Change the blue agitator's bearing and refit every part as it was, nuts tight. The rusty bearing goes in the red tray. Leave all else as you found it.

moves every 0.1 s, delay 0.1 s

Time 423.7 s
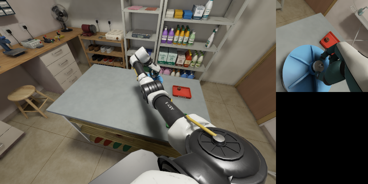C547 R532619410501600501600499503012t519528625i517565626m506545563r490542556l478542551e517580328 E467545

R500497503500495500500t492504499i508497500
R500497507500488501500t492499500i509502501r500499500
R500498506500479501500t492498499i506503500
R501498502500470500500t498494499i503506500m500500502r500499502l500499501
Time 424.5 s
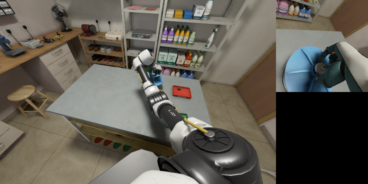C547 R533619412500600500582500557023t514520624i521573626m506544568r490541559l478540553e527596322 E467545

R499497499500445500500t501501500i497500499m500499505l500499504
R499497499500446500500t500501500r500500502l500500504
R499497499500462501500r500500502
Ri499500500
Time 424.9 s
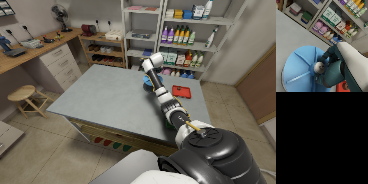C547 R533619412501600500521500598022t515521624i516572625m506543574r490541564l479539558e546603316 E467545

R499498499500496501500r500499501
Rr500499501
hold
hold
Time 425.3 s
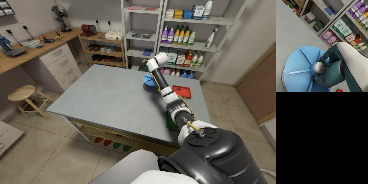C547 R532619412500600500505500600022t515521624i515572625m506543574r490540566l479539560e550602316 E467545

hold
R501498499
hold
hold
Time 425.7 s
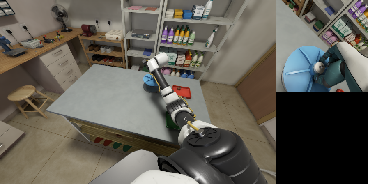C547 R532619412500600500505500600022t515521624i515572625m506543574r490540566l479539560e550602316 E467545

hold
R500498498500504500500t500509500i500491500
R499498498500510500500t500512500i500489500
R499498498500520500500t500508500i500488500
R499498499501531500500t501505498i501496498
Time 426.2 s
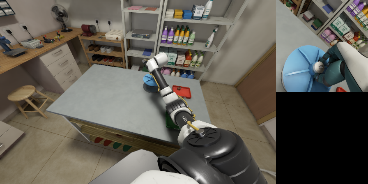C547 R533619412500600500511500599015t514525625i515566626m506543574r490540566l479539560e549602316 E467545

R499498499500542500500t503516495i502487495m500500497r500500497l500500498
R498499499500549499500t505526491i504479491l501500497
R498497499500552499500t505527491m500500497r500500497
R498497499501552499500t507529491i504478492m500500497r500500497l501501497
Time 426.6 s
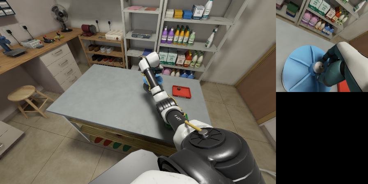C547 R533619412499600499560501580013t512525624i515563624m506543572r490540564l479539558e535601319 E467545

R498497499501545499500m500500497r500500497
R498497500501537499500m500500497r500500497l500500498
R499497501501533500500t510527491i503477491m500500497r500500497l500500498
R499497501501523500500
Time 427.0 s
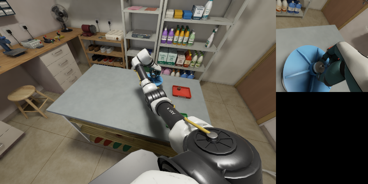C547 R533619411500600500596500530011t510527624i517564625m506543568r490540560l479540555e521589326 E467545

R499497501501511500500t512527491m500500497r500501498l500501498
R500497500500503500500
hold
Rt512526491i499476490m500501498r499501499l500501498
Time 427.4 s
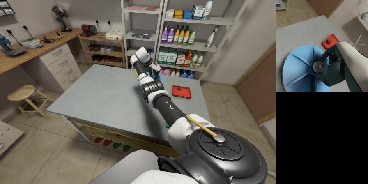C547 R533619411500600500600500509011t510528624i520564625m506543565r490541558l479541553e517580329 E467545

R500497500501499500500t508518495i499483494m500501499r500501499l500500499
R500497501501495500500t501505499i501496499m500500501r501500500l500500501
R500497501501489500500t496499499i504501500m500499501r500499501
R500497501500477500500t497497499i502503500l500500501
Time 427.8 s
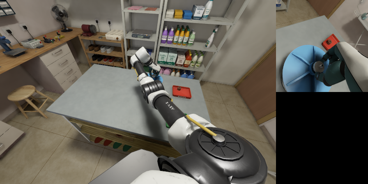C547 R533619411500600500599500511013t514526624i516565625m506544564r491541557l478541552e517581329 E467545

R500497500500466500500t500494500i501505500m500500501r500500501
R501497499500456500500t503495500i500506500m500500505r500500502l500500502
R500498498500450500500t504497500i498504500m500500506r500501504l501498505
R500498499501446500500t503500500i497502500m500500506r499500504
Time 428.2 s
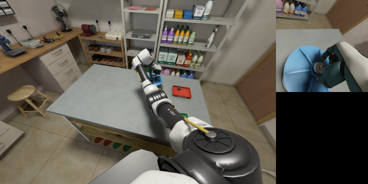C547 R533619412500600500586500551021t511521624i519570625m506543566r491541558l478541553e525594323 E467545

R500498499500446500500t502501501m500500505
R500497499500445500500r500500502l500500502
R499497499500450501500i499500500m500500502r500500502l500500502
R499497499500468501500r500500502
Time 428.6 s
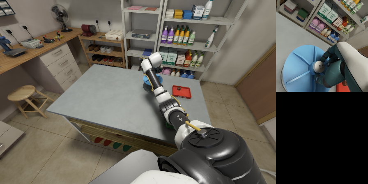C547 R533619412501600500527500596022t514521624i516572625m506543573r490541563l479539558e544602317 E467545

Rr500500502
hold
Rr500500501
hold
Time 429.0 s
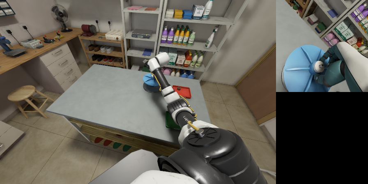C547 R532619412501600500499500600021t514521625i515573625m507543574r490541565l478539559e551601316 E467545

Rm500500501
R500499498501501500500t501508500i500493500
R499499499501504500500t500513500i500488500
R498498500500510500500t500512500i500488500
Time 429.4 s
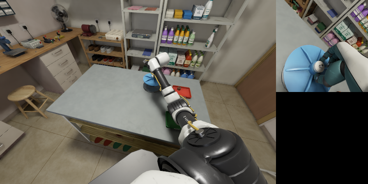C547 R533619412500600500500500600019t515523625i515571625m507543574r490541565l479539559e552601316 E467545

R499497500500521500500t501505498i501496498m500501500
R499499499500533500500t503516494i503487495m500500497r500500498l500500498
R499499499500543500500t505527490i504478491r500500497l501500497
R499497499500550500500t505528490i504477492m500500497
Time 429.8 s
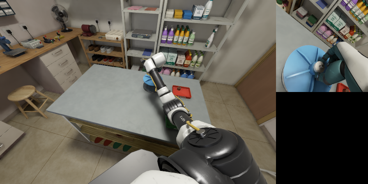C547 R532619412500600500527500596013t514526625i516566625m507544574r490541565l478539559e544602317 E467545

R499497499500554500500t505529490i503477492m500500497r500500497l501501497
R499497499501552499500t506528490m500500497r500500497
R499497499501545499500t508528490m500500497l500500498
R499497499500537499500m500500497r500500497l500500498
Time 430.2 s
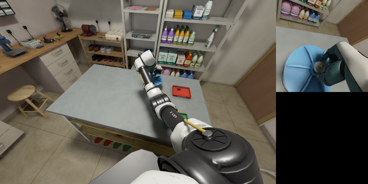C547 R532619412499600500583501556012t511527624i516565625m507543569r490541561l479540555e526595322 E467545

R500497499500533500500
R500497499500523500500t509528490m500500497r500501497l500501498
R500497499500511500500
hold
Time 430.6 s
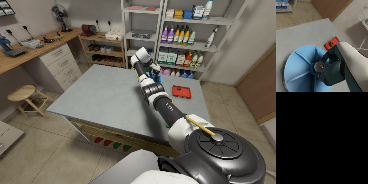C547 R532619412500600500599500515011t512528624i516565625m507543566r490541558l479540553e517582328 E467545

Rt509528490m500501498r499501499l500501499
R500497499501500500500
hold
hold
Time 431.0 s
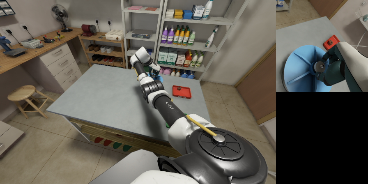C547 R532619412500600500599500513012t513528624i515565625m507544564r490542557l478541552e517581329 E467545

hold
R501497500500496500500t506517495i502486495
R501497500500491500500t501503499i500497499
R501497500500480500500t500498500i500502500
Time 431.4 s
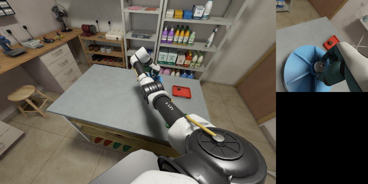C547 R532619412500600500599500514012t513527624i515565625m507544563r490542557l478542552e517582328 E467545

R501497500501470500500t500497500i501504500
R502497500501459500500t500494500i501506500m500500502r500499501l500499501
R501498498500451500500t501495500i500505500m500499506r500500503l501498503
R501498498500446500500t501496500m500498507r500499504l500499502
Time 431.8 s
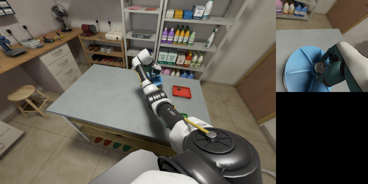C547 R533619412500600500586500550019t514523624i516570625m507544564r490542557l478541552e525594323 E467545

R500497498500445500500t501499500i499500500m500499507r500499507l501499505
R500497499500444500500t501501500m499500505
R499498499500447500500r500500504l501499504
R499498499500464501500r500500502
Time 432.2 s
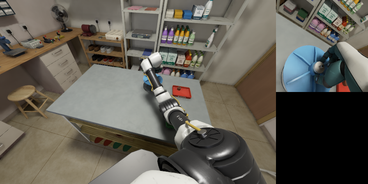C547 R533619412501600500528500596023t514520624i515572625m507543572r490540564l478539557e543602317 E467545

R499497499500484501500m500501501l500500502
Rr500500501
R499498498
Rm500500501
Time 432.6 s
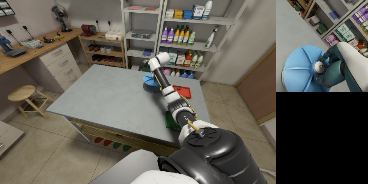C547 R532619413500600500496500600022t515521624i515572625m506543573r490540566l478539559e552601316 E467545

R500499498500502500500t500511500i500490500
R500498499500506500500t500512500i500489500
R499498499500513500500t500512500i501489500
R499498498500525500500t501507498i501494498m500500499r500500499l501500499
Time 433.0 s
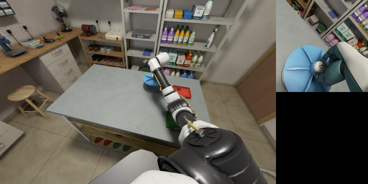C547 R532619412500600500499500600014t514526625i515567626m506543574r490540566l478539560e551601316 E467545

R499499498500536500500t503517494i503484494m500500497r500500497l501500497
R499499499500546500500t505526490i504475490
R499498499501553500500t507526491i503477491m500500497r500500497l501500497
R498497498501555499500t510528490i503477491m500500497r500500497l501500498
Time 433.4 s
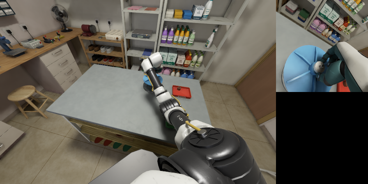C547 R532619412499600499544501590011t510527624i516564625m506543572r490540564l479539557e539602318 E467545

R498497498500548499500t512528491m500500497l501500498
R499497498500532499500t514527491m500500497r500500497l500500498
R500498498500494500500
Rt517527491m500500497r500501497l500500498
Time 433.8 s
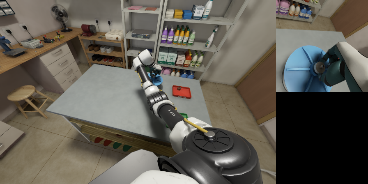C547 R533619412500600500588500548010t506528623i515564624m506544568r490540561l479539555e524593323 E467545

hold
Ri504478492m500500497r500501498l500501498
hold
Rt511521494i503483495
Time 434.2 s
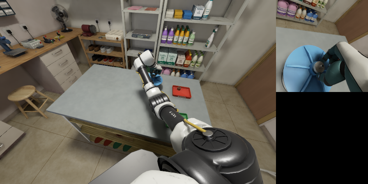C547 R532619412500600500580500560011t510528624i515564624m506544565r490541558l479540553e527596322 E467545

R499498500501502500500t504507499i500494499m500500501l500500501
R499498500501504500500t500499500i499501500r500500501l500499501
R499498500500505500500t500497500i499503500
R499497499500504500500t501495500i499504500
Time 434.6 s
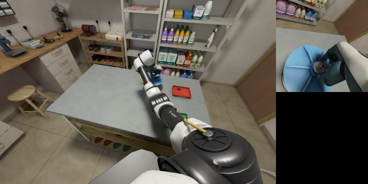C547 R533619412500600500582500558013t509526624i516565625m506543565r490541557l478540552e526596322 E467545

R499495499500501500500t505486500i499514500m500501503r500499503l501500503
R500493498500498500500t507485500i500511500m500500504r500498503
R501487498500497500500t505492500m500500506r500499506l501499503
R501481497t502499500m500500506l501499503
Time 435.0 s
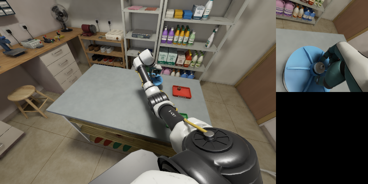C547 R532618412500600500583500556031t512515624i515577625m506544568r490540560l479539555e526595322 E467545

R500471496500498500500i500501500l500499502
R499465495500496500500t500502500r500500502l500500502
R499466492501491500500m500500501r500501501
R499472489501487500500r500501501
